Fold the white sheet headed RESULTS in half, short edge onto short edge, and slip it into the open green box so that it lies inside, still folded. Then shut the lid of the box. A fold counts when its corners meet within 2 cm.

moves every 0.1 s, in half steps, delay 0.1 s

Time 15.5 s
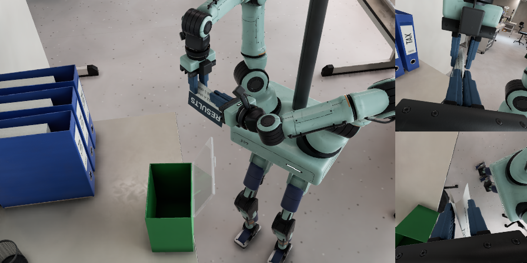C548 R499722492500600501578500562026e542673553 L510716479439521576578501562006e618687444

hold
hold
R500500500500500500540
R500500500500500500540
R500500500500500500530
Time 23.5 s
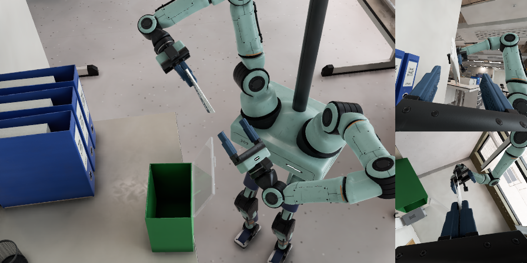C548 R496717494559533427579458545006e529676558 L524731461444456570578500562073e624720417

R497482484517530430500 L537488458459500466500
R495482485517530430500 L536488459460500468507
R494482483517530430500 L537488458460500468500
R494482483517530430500 L537488458460500468506
R493484481518530427500 L537488458460500468500
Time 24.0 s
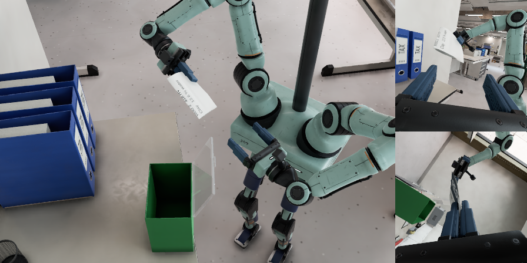C548 R495714491554514417555420523006e529675558 L532729453438491578578500562092e631698433

R494484483518530427500e524494495 L535490461464500471500
R491486482518530427500 L528492466471500476500
R493486481517530430500 L519494475480500485500
R493488481517530430500 L509496487489500492500
R495492480517530430500
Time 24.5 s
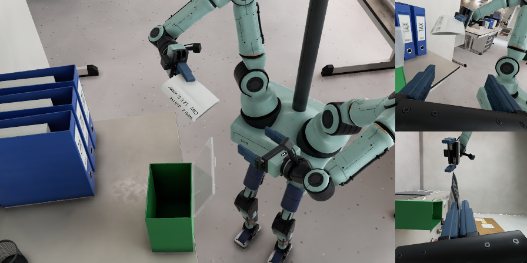C548 R493711487539501408512401504006e535674557 L538727446438519577578500563092e631690442

R497494479517528430500
R498496477519528429500
R499498474519530429500
R499500474518530427500
R499500476518532427500
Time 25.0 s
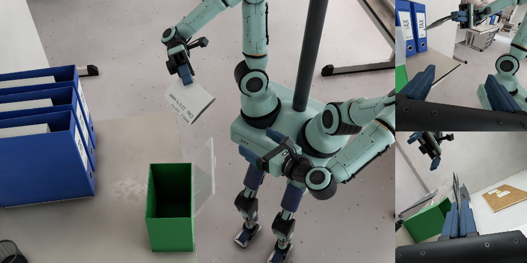C548 R493710482520499402463407493006e545674558 L538727445439520576578500563092e631690442

R499500479519530429500
R499502479519530429500
R499502479517530430500e568506485
R499502479517530430500e568508481
R500504478517530430500
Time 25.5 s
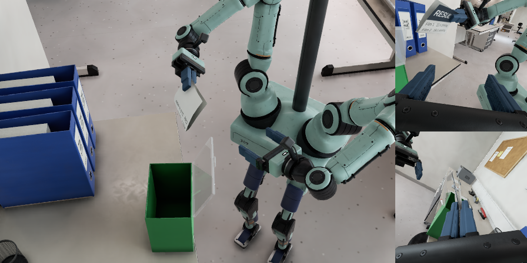C548 R492710478500507400422437496006e559675556 L538727445439520576578500563092e631690442

R500504478518530427500
R502504477518530427500
R502504477519530429500 L500500500
R498504468514528438500
R494504454510522451500e511498468
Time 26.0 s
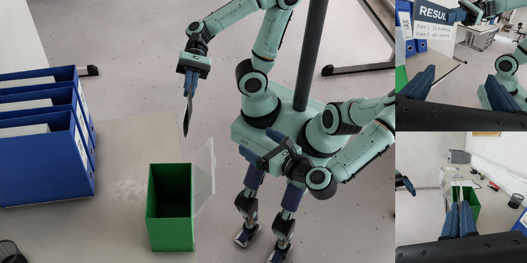C548 R493711473487524404402481509006e569677552 L538727445439520576578500563092e631690442

R486504434503516465500e481490469
R478502413498508481500e451484472
R470502397494504492500e428480479
R470502392490502498500e414482482
R471500394489500501500e405484481
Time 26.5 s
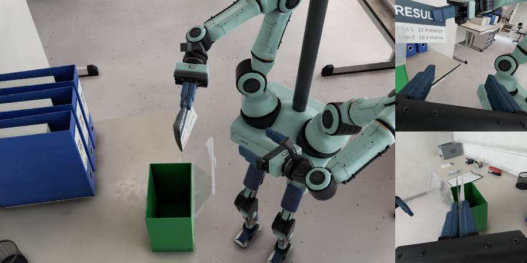C548 R490711460484528406401500517006e564675548 L538727445439520576578500563092e631690442

R471502394490500503500e398488482
R474502404492500502500e404492484
R479502424492500502500
R486500451
R492498475
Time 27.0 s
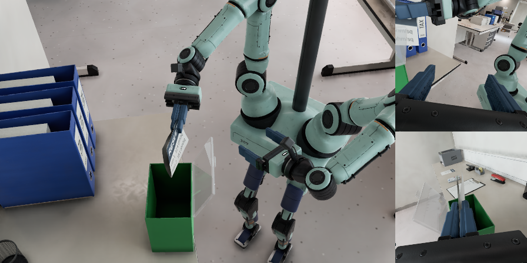C548 R484712438484522404401501517006e542672544 L538727445439520576578500563092e631690442

hold
hold
hold
hold
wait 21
R497504490
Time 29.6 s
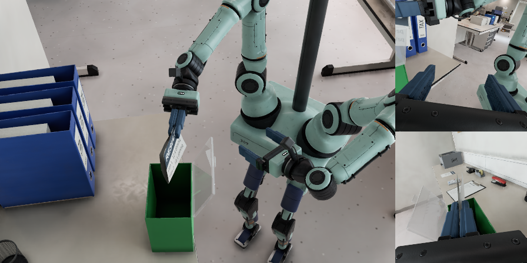C548 R483712436484521404401500517006e541672544 L538727445439520576578500563092e631690442

R496510478
R491518458
R488526443
R489530445502500499500
R489530454501502502500
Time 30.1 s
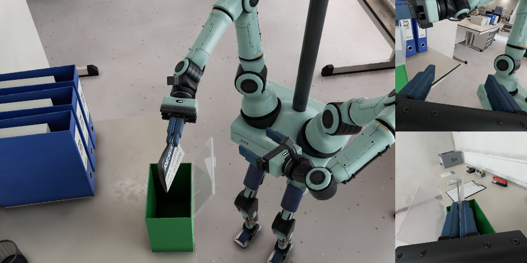C548 R482715428484521404401500517006e528674544 L538727445439520576578500563092e631690442

R492532466503500501500
R498542477506500499500
R502556486510498497500
R511566490512496497500
R516564492511494495500
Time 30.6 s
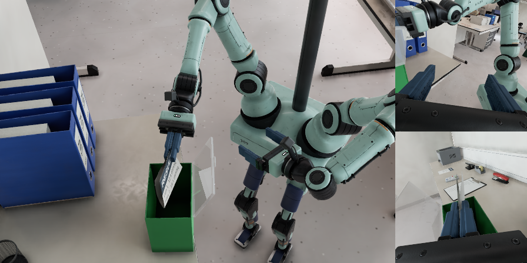C548 R481724423484525404401500517006e508681547 L538727446439520576578500563092e631690442

R526552494509488491500
R533540495506484488500
R541528498503480488500
R541518498500478487500
R538508500499480489500
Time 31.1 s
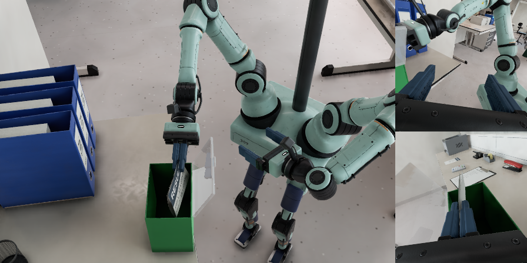C548 R488732423496530405400506506006e499687547 L538727445439520576578500563092e631690442

R527504500500484491500
hold
hold
hold
hold
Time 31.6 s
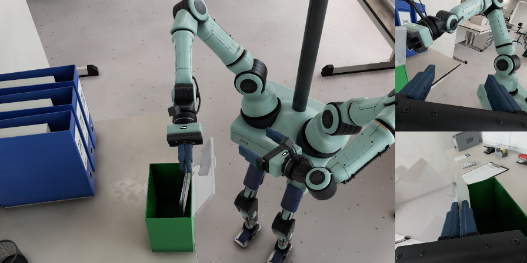C548 R491733423503530405401510500006e493692550 L538727445439520576578500563092e631690442

hold
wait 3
R500500500500500500516
hold
hold
hold
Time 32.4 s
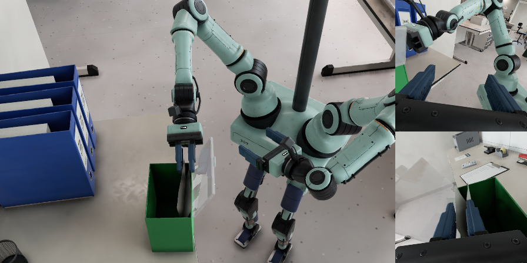C548 R491733423503530405401510500022e493692550 L538727445439520576578500563092e631690442

hold
hold
hold
hold
hold
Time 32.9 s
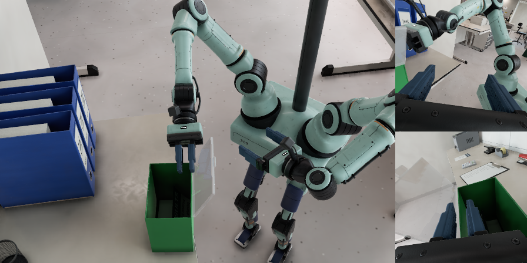C548 R491733423503530405401510500022e493692550 L538727445439520576578500563092e631690442

hold
hold
hold
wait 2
R496494511 L495500494499494498493
R492490526500500500503 L488500484499488498474
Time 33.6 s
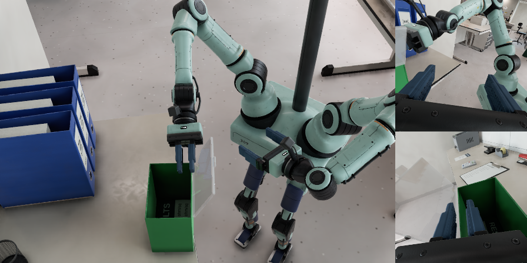C548 R491733423503530405401510500022e493692550 L538727445439520576578500563091e631690442

R486480553 L475500470497474495500
R481472576501498502528 L463500456495464494481
R473460597503498505500 L457500447494454492500
R470452608503498510531 L454500440494450492481
R468448613504500513500 L453500438494450492500
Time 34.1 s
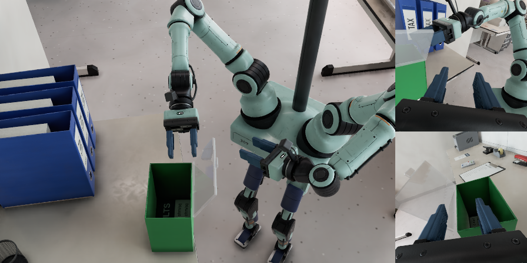C548 R488728435504531405400509499068e490698562 L532727438425524562564499577032e631687445

R471450610505500515511 L454498438494450492482
R475460592504498513500 L454498438494450492500
R481470567504498509500e499548554 L453498438494450492497
R488482539503498505500 L446498444497454493500
L438494450497460493495
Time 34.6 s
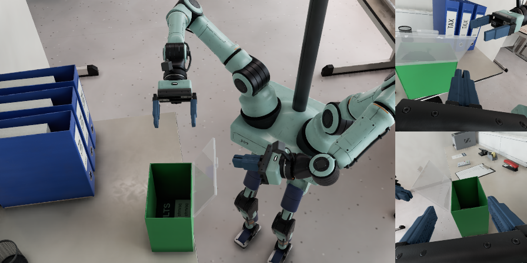C548 R482719455501534406400500499094e488713583 L521727425410532529531500595002e629683452

L432488460497468495500
L428482470497476495500
L427474482497486495500
L425470492499492494500
L420472496498496492500
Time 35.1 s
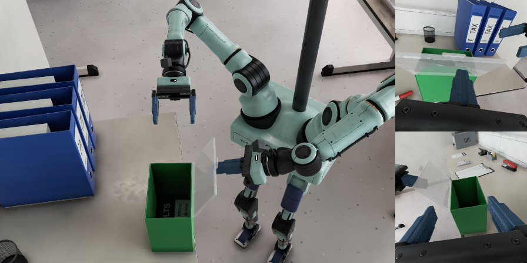C548 R482719455501534406400500499094e488713583 L507723419408536515516500599000e625685447

L417480498499498489500
L413492499498500486500
L411506500498500486500
L414524501497500484500
L420538501496498482500
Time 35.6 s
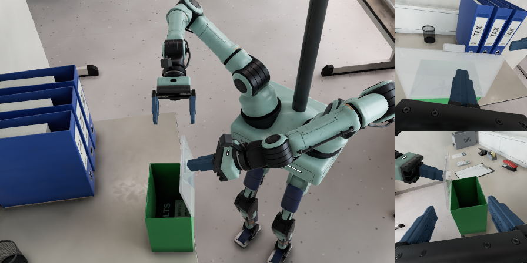C548 R482719455501534406400500499094e488713583 L492722419411543514515500599000e614688442

L433548499496498482500
L445552500496498482500
L460550499498500486500
L471542500498500487500
L484532499
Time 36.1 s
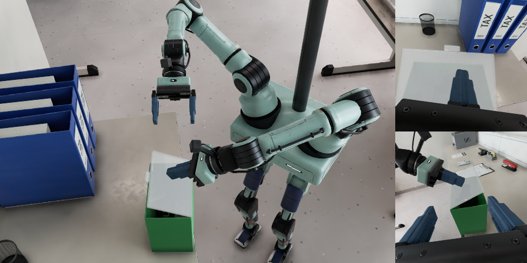C548 R482719455501534406400500499094e488713583 L479732419417554513515500599000e597692440

L491520500
hold
L500504500499500498500
L500502500
hold
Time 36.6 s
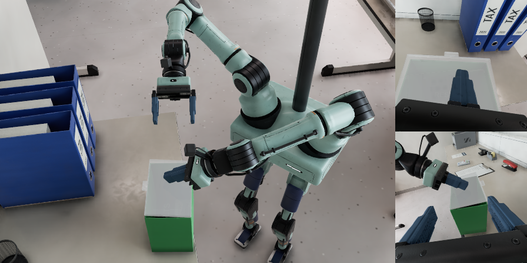C548 R482719455501534406400500498094e488713583 L478734419418556512515500599000e595693440

hold
hold
hold
L500502500
L500504500
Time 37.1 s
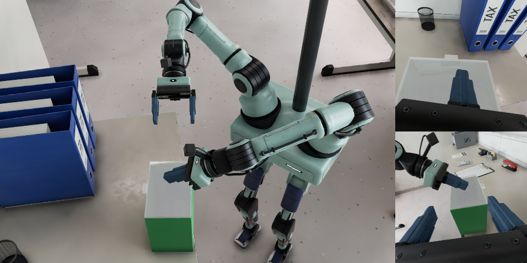C548 R482719455501534406400500498094e488713583 L478735419418556512515500599000e595693440

L500506500
L500508500
L500510500
L500510500
L500510500
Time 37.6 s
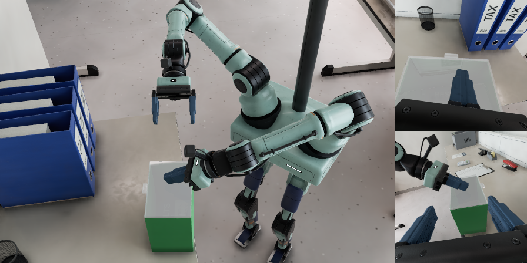C548 R482719455501534406400500498094e488713583 L478736419418556512515500599000e595693439

L500510500
L500510500
L500500500
L499498498
hold
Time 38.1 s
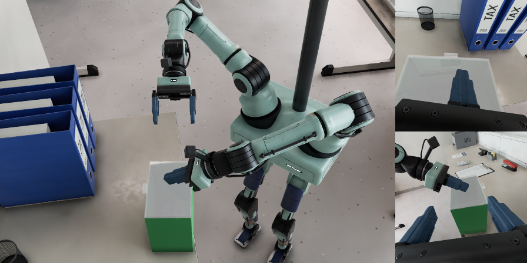C548 R482719455501534406400500498094e488713583 L478736419418556512515500599000e595693439

hold
hold
hold
L506486499500500500510
L515474499500500500520
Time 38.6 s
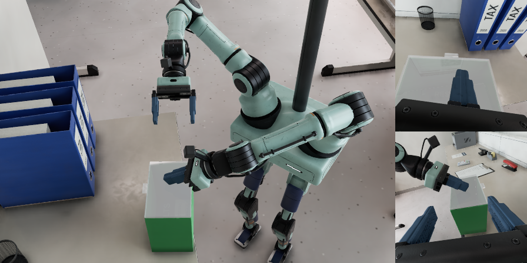C548 R482719455501534406400500498094e488713583 L478736418418556512515500599010e595693439

L536456501
L560446500500500500532
L591446501
L618450501500500500532
L633460500
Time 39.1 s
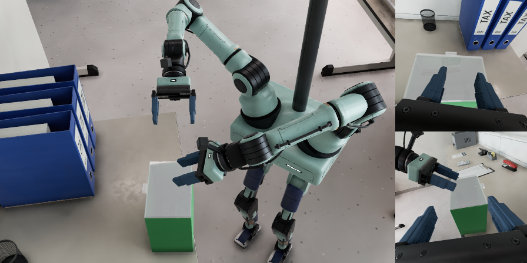C548 R482719455501534406400500498094e488713583 L488727418418556512515500599067e602689442

L632464503500500500513
L612472502
L584480504
L550488503
hold
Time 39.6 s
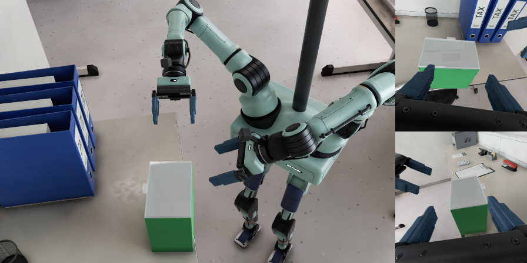C548 R482719455501534406400500498094e488713583 L512721419418556512514500599094e621681455

hold
hold
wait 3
L500504500
hold
hold
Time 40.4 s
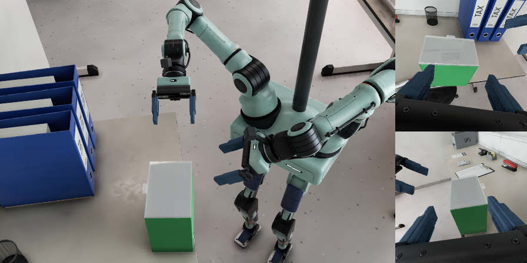C548 R482719455501534406400500498094e488713583 L513721419418556512515500599094e622680455

hold
hold
hold
hold
hold
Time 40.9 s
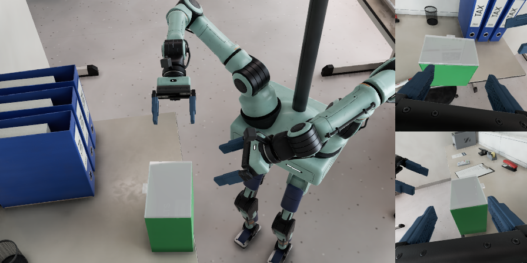C548 R482719455501534406400500498094e488713583 L513721419418556512515500599094e622680455

hold
hold
hold
hold
hold
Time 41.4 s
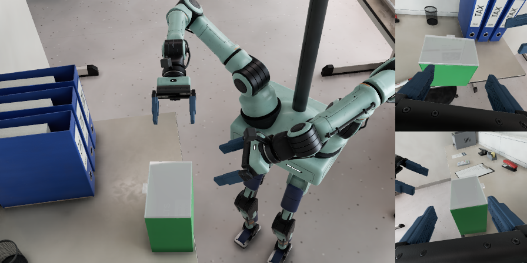C548 R482719455501534406400500498094e488713583 L513721419418556512515500599094e622680455

done
